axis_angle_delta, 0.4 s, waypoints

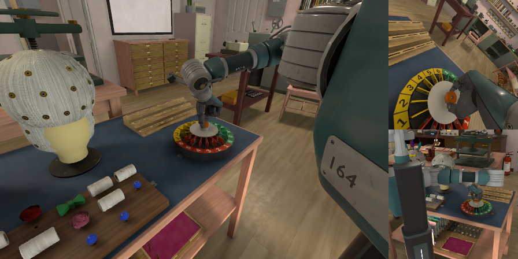R 166 -507 91, 1 0 -100, -61 -79 -1, 12, tips 11 26 124, 18 62 125, 7 45 63, -10 43 56, -22 42 51. Base. Camera 272 101 414, -10 -86 -50, -100 9 4

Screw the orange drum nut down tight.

position: 0.2 -0.1 0.2; rotation: -0.19 -0.51 -0.84 0.5; gripper: 1.3; thumb: 0.0 -0.1 0.0; index: 0.0 0.1 0.0; middle: 0.0 0.0 0.1; ring: 0.0 0.0 0.0; little: 0.0 0.0 0.0
